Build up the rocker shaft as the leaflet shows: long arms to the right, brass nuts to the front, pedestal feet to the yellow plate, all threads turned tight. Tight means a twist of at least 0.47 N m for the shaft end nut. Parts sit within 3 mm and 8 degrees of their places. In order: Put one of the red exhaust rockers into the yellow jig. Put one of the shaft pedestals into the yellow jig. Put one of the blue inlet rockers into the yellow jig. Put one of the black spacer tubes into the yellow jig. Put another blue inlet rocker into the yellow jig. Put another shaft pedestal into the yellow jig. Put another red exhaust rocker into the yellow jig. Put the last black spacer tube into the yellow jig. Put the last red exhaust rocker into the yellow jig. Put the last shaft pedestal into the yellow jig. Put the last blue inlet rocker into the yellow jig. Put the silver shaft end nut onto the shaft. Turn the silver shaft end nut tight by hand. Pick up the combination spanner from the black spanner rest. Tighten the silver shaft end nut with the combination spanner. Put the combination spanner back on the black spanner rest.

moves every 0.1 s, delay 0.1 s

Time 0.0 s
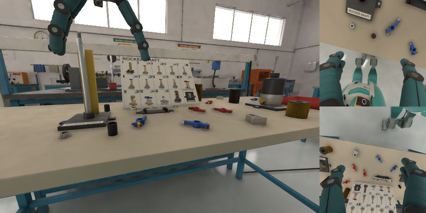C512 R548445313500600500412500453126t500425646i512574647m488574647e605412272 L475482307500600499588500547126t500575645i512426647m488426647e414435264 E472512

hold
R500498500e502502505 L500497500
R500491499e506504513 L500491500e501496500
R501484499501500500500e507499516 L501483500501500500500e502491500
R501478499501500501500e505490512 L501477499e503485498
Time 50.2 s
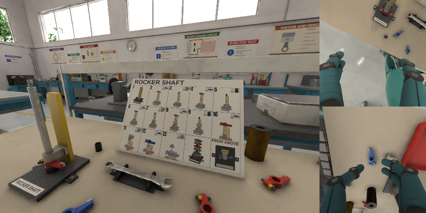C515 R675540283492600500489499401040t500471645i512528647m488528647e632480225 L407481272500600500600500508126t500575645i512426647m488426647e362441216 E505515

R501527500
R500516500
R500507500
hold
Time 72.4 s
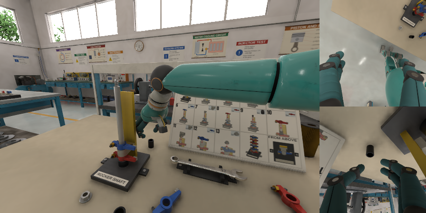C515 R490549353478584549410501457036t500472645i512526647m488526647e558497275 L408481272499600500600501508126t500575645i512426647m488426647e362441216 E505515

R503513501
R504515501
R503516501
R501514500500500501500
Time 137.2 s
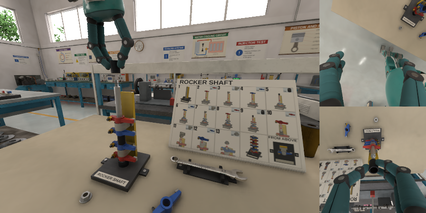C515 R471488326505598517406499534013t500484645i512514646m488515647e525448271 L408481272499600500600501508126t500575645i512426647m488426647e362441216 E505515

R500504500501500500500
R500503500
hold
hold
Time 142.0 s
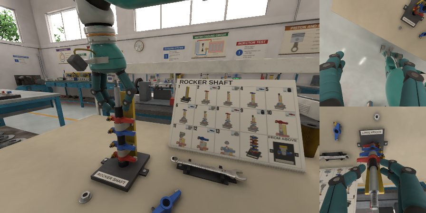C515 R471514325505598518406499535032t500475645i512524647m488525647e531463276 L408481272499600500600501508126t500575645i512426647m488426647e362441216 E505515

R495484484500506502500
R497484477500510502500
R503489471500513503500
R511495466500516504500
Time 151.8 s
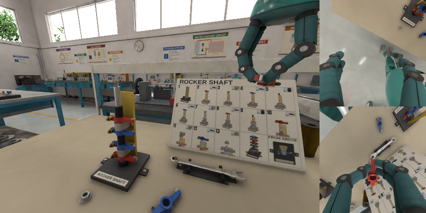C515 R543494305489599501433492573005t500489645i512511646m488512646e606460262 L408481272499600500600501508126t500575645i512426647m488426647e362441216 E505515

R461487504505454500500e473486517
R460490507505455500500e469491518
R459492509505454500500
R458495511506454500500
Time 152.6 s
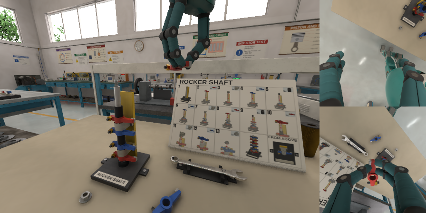C515 R509488313488599501412490453005t500489645i512511646m488512646e578456276 L408481272499600500600501508126t500575645i512426647m488426647e362441216 E505515

R445501519506455500500
R443502520506459500500
R445503519506464500500
R464504512504479500500t500527485m500473485
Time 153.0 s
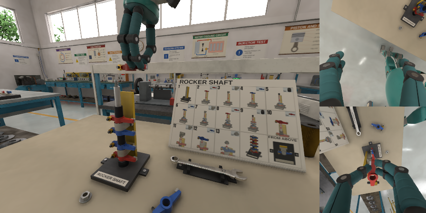C515 R482489322487599501464496407005t500489645i512511646m488512646e545454278 L408481272499600500600501508126t500575645i512426647m488426647e362441216 E505515

R484504506502493500500
R497503503
R501503501501500500500
hold
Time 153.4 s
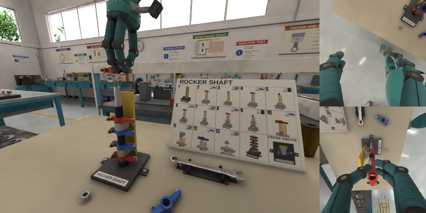C515 R477491324488599502470498405005t500489645i512511646m488512646e539454277 L408481272499600500600501508126t500575645i512426647m488426647e362441216 E505515

R500501500
hold
hold
hold
R500501500t500529482m500476488
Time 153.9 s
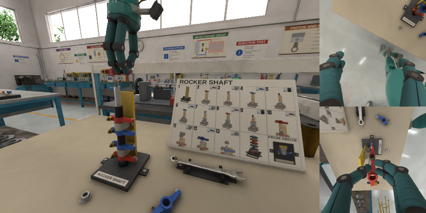C515 R478491324488599502470498405005t500489645i512510646m488512646e540454277 L408481272499600500600501508126t500575645i512426647m488426647e362441216 E505515

R500503500500500499500
R500505500
R499505500
R500507500499500500500
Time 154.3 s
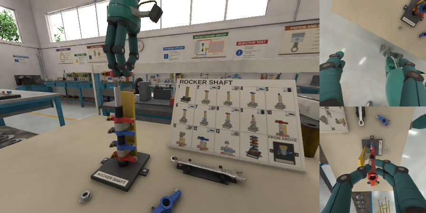C515 R478493324489599502470498405005t500489645i512511646m488512646e539455277 L407481272499600500600501508126t500575645i512426647m488426647e362441216 E505515

R500509500
R500509500
R499508500
R500506500
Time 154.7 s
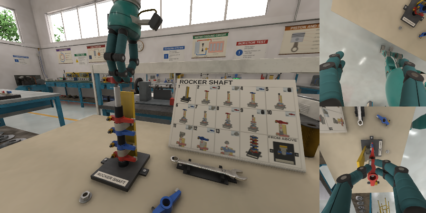C515 R477497324489599501470497405005t500489645i512511646m488512646e540458278 L408481272499600500600501508126t500575645i512426647m488426647e362441216 E505515

R500505500500499500500
R500504500
R500505500
R500506500
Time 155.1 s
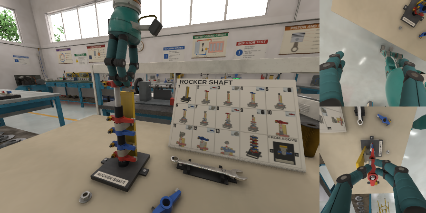C515 R477500324489599501470497405005t500489645i512511646m488512646e540459278 L407481272499600500600501508126t500575645i512426647m488426647e362441216 E505515

R500507500
R500510500500499500500
R500513500
R500515500
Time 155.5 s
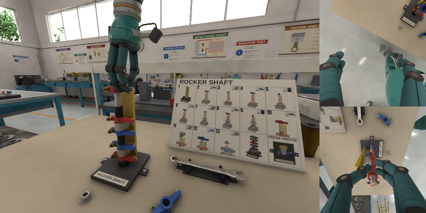C515 R478504324489599501471497404005t500489645i512511646m488512646e541462278 L407481272499600500600501508126t500575645i512426647m488426647e362441216 E505515

R500515500501499500500
R500514499
R500511500500499501500
R500508500
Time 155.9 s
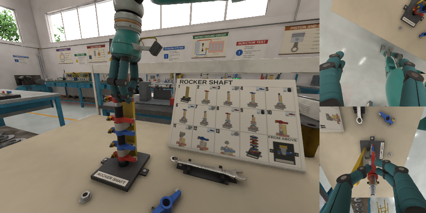C515 R478510324489599501472498404005t500489645i512511646m488512646e542465279 L408481272499600500600501508126t500575645i512426647m488426647e362441216 E505515

R500505499
R500502499
R500501500
hold
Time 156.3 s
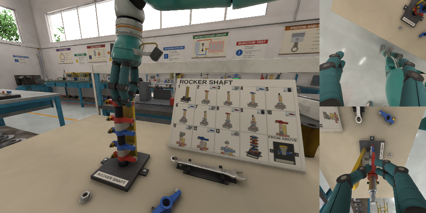C515 R478512324489599501472498404005t500489645i512511646m488512646e542467279 L407481272499600500600501508126t500575645i512426647m488426647e362441216 E505515

hold
hold
Rt500515493i500489495m500487495
Rt500499500i500499500m500499500
Rt500499500i500501500m500501500
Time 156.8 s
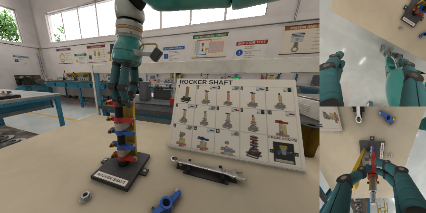C515 R478512324489599501472498404006t500489645i512511646m488513647e542467279 L407481272499600500600501508126t500575645i512426647m488426647e362441216 E505515

Rt500498500i500503500m500503500
R500500500t500498500i500504500m500504500
Rt500495500i500505500m500505500
Rt500495500m500503500
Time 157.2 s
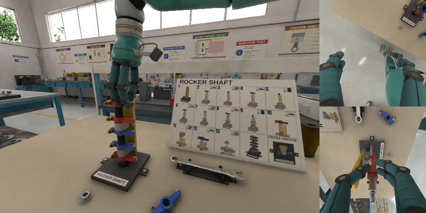C515 R477512324489599501473498404014t500485646i512515646m488517647e542467279 L407481272499600500600501508126t500575645i512426647m488426647e362441216 E505515

hold
hold
Ri500501500
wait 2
R501494500t500491500i500508500m500508500
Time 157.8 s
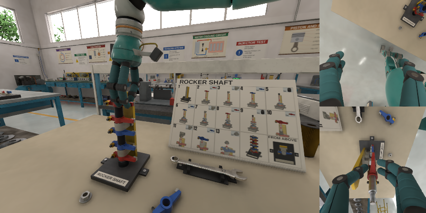C515 R478512324489599501473498404019t500481646i512518646m488518647e542467279 L408481272499600500600501508126t500575645i512426647m488426647e362441216 E505515

R502488500t500484499i500512500m500512499
R504484499500501499500t500488500m500511500
R509484498499503499500t500494500
R519483496499510500500
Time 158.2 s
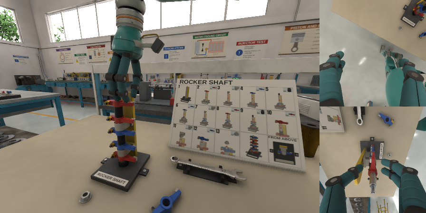C515 R480506324489599501471498404043t500468645i512529647m488529647e544463279 L407481272500600500600501508126t500575645i512426647m488426647e362441216 E505515

R530482493498518501500m500501500
R544485489497527501500t500501500
R555488487496535501500e558501498
R558492486495541501500e560500494
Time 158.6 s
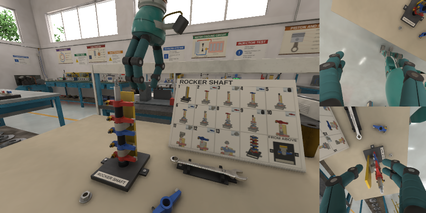C515 R498499319489599502437494423044t500469645i512530647m488530647e564463279 L407481272500600500600500508126t500575645i512426647m488426647e362441216 E505515

R557494486494543501500e558493488
R554496487494544501500e554492485
R552495488494545501500e549494482
R549497488493545501500e543498481
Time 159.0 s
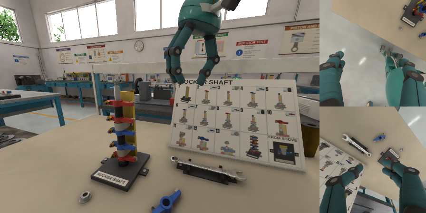C515 R522497313488599501403488479044t500469645i512530647m488530647e588461273 L407481272500600500600500508126t500575645i512426647m488426647e362441216 E505515

R547495489494545501500e539497479
R546497489494544501500e537497477
R545497489494544501500
R543497490494544501500
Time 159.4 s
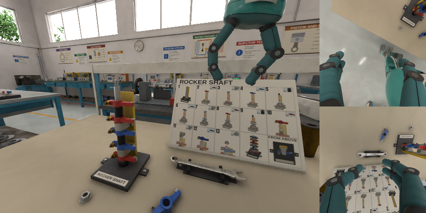C515 R542495308487599501412488545044t500469645i512530647m488530647e604460263 L408481272500600500600500508126t500575645i512426647m488426647e362441216 E505515

R542497490494545501500
R541497491494545500500
R541497491493544500500
R541497490493544501500e522491472
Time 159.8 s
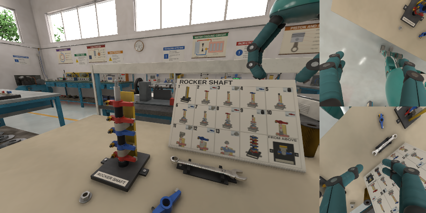C515 R560494304487599501460494592044t500469645i512530647m488530647e616458251 L408481272500600500600500508126t500575645i512426647m488426647e362441216 E505515

R541497490494544501500e521490470
R540497490494544500500e518491471
R540497490494544500500
R541497491494545501500
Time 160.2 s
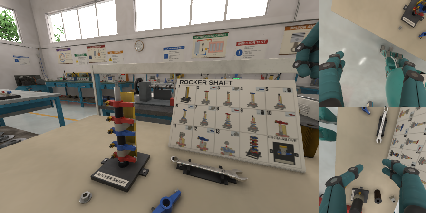C515 R578493299486599501526503597044t500469645i512530647m488530647e624454238 L407481272500600500600500508126t500575645i512426647m488426647e362441216 E505515

R541497491494545501500
R541497490493544500500
R541497490493544500500
R541497490494544500500
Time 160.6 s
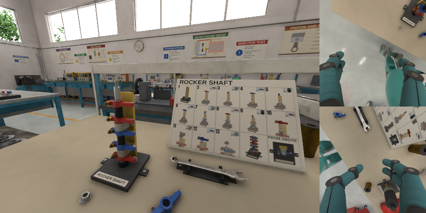C515 R595492295485599501580512559044t500469645i512530647m488530647e629452227 L408481272500600500600500508126t500575645i512426647m488426647e362441216 E505515

R542497489494544500500
R543497489493544501500
R544497489493544501500
R545496489493544500500
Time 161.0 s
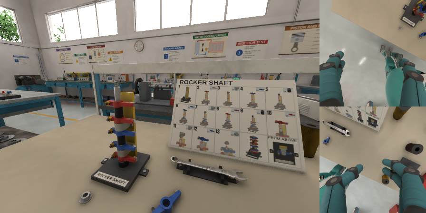C515 R614490290484599501599516495044t500469645i512530647m488530647e632450218 L407481272500600500600500508126t500575645i512426647m488426647e362441216 E505515

R546496489493545499500
R548496488493544500500
R550495488493544500500
R553495487493544500500
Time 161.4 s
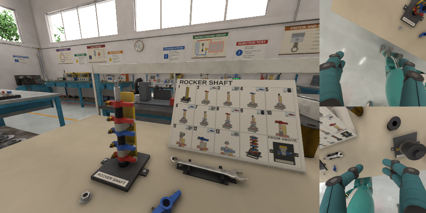C515 R635488285483599501573513433044t500469645i512530647m488530647e632449214 L407481272500600500600500508126t500575645i512426647m488426647e362441216 E505515

R555495487493544500500e500497503
R557494486493542499500
R556493487493538499500
R550493488495530499500
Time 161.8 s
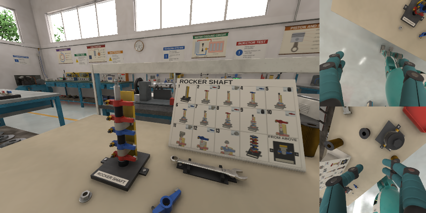C515 R660485279483598501518504402044t500469645i512530647m488530647e631448218 L407481272500600500600501508126t500575645i512426647m488426647e362441216 E505515

R539495491496522499500
R526497494497514499500
R515498497498507499500
R507499499
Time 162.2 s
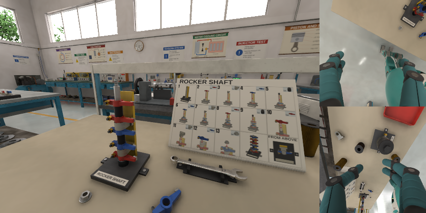C515 R673484275482598501494500400044t500469645i512530647m488530647e627448230 L407481272499600500600501508126t500575645i512426647m488426647e362441216 E505515

R502499500
hold
R500500501500500500500
hold
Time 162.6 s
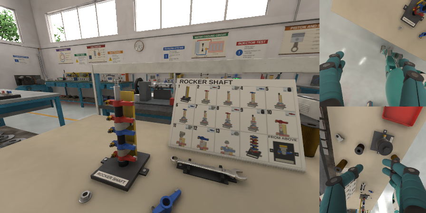C515 R673483275483599501494500400044t500469645i512530647m488530647e627448231 L407481272499600500600501508126t500575645i512426647m488426647e362441216 E505515

hold
hold
B499498502
B498494506
B496489511
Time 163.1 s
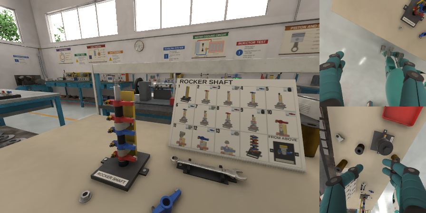C515 R673483275483599501494500400044t500469645i512530647m488530647e627448231 L407481272500600500600500508126t500575645i512426647m488426647e363441215 E505515

B494484516
B492480520
B491477523
B490474526
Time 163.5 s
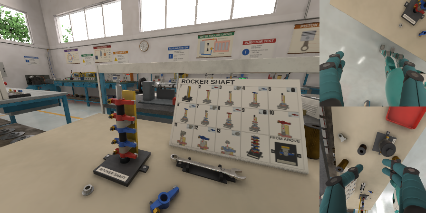C515 R673483276483599501494500400044t500469645i512530647m488530647e628448232 L407481272500600500600500508126t500575645i512426647m488426647e363441214 E505515

B489470529
B489467533
B488466535
B487464536
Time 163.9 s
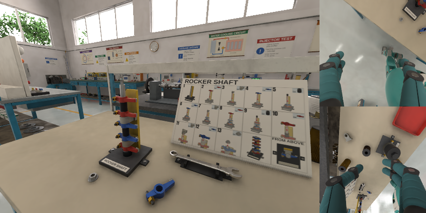C515 R673483275483599501494500400044t500469645i512530647m488530647e628448232 L407481272500600500600500508126t500575645i512426647m488426647e364441213 E505515

B487463537
B487462538
B486462538
B486463537
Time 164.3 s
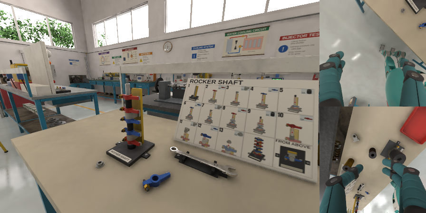C515 R673483275483599501494500400044t500469645i512530647m488530647e628448232 L407481272500600500600500508126t500575645i512426647m488426647e364441213 E505515

B487464536
B488466534
B488468532
B489470530
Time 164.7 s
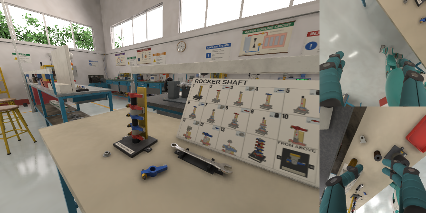C515 R673483275483599501494500400044t500469645i512530647m488530647e628448232 L407481272500600500600500508126t500575645i512426647m488426647e363441213 E505515

B490473527
B492477523
B493481520
B494485516
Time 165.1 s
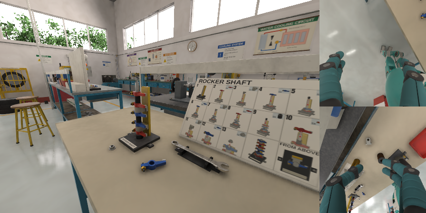C515 R673484275483599501494500400044t500469645i512530647m488530647e626448232 L408481272499600500600501508126t500575645i512426647m488426647e362441216 E505515

B496489511
B497493506
hold
hold
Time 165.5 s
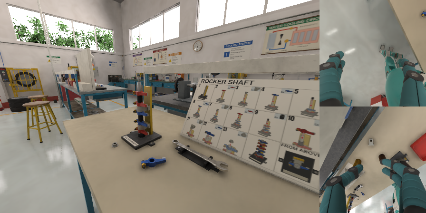C515 R673484276483599501494500400044t500469645i512530647m488530647e626448231 L408481272499600500600501508126t500575645i512426647m488426647e362441216 E505515

hold
hold
hold
R501500500500499500500
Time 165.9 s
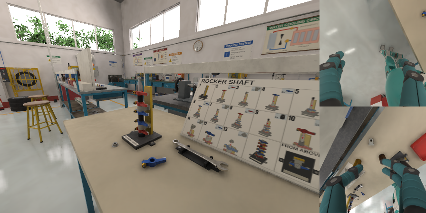C515 R673483276483599501494500400044t500469645i512530647m488530647e627448231 L407481272500600500600501508126t500575645i512426647m488426647e362441216 E505515

R500496500501495500500
R499492500501491500500
R499491501502488499500
R499492502502488499500
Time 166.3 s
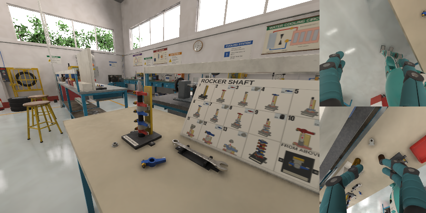C515 R673481276483599501503501400044t500469645i512530647m488530647e625446233 L407481272499600500600501508126t500575645i512426647m488426647e362441216 E505515

R499495501501490499500
R498498502501493500500
R499500501501496500500
R499501501501497500500
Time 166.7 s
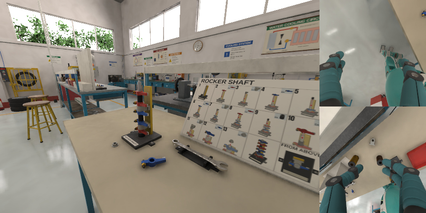C515 R672479276484599501517504401044t500469645i512530647m488530647e625446233 L408481272499600500600501508126t500575645i512426647m488426647e362441216 E505515

R500502501501495500500
R500504501501491500500
R499511501503477499500
R499518501505463498500
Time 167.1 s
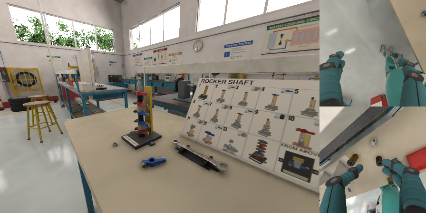C515 R672481277485599501529505404044t500469645i512530647m488530647e627448231 L407481272500600500600501508126t500575645i512426647m488426647e362441216 E505515

R500520500506457498500
R500519500506456498500e508504482
R499517500505456498500e506502485
R499516500504455499500e503503488
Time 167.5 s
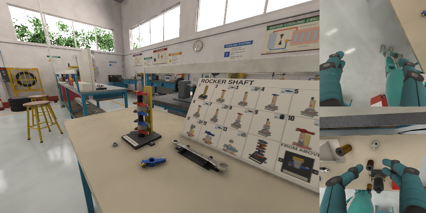C515 R672490277489599501581509442044t500469645i512530647m488530647e631451222 L408481272500600500600501508126t500575645i512426647m488426647e362441216 E505515

R499518501504455499500
R500517501504455498500
R500515499504456498500
R500516499503456499500
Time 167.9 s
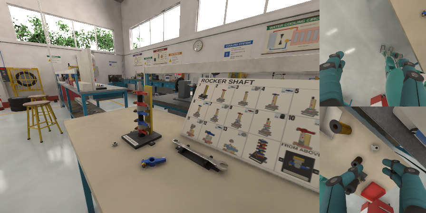C515 R672496277492600500600508506044t500469645i512530647m488530647e632452218 L407480272499600500600501508126t500575645i512426647m488426647e362441216 E505515

R500516500503455499500
R500517500502455498500
R500518500502455498500
R500519500501455498500
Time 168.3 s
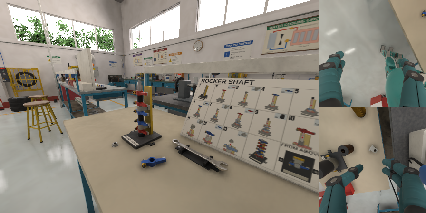C515 R672504277496600500574503567044t500469645i512530647m488530647e633454215 L407481272500600500600501508126t500575645i512426647m488426647e362441216 E505515

R500521500501455498500
R499525500501457499500
R499537499500467499500e501503496
R500549499500479499500e502508501
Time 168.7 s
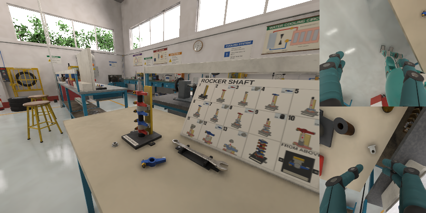C515 R672514277499600500519500598044t500469645i512530647m488530647e634456214 L407481272500600500600500508126t500575645i512426647m488426647e362441216 E505515

R500555500500490500500
R500558499500497500500
R499552499
R499542499
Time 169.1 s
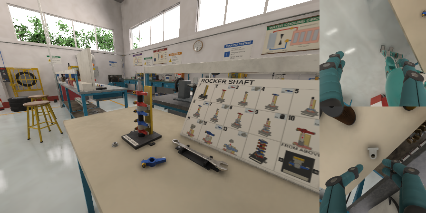C515 R672538277500600499505501600044t500469645i512530647m488530647e635463216 L408481272500600500600501508126t500575645i512426647m488426647e362441216 E505515

R500527500
R500516500
R500507500
hold
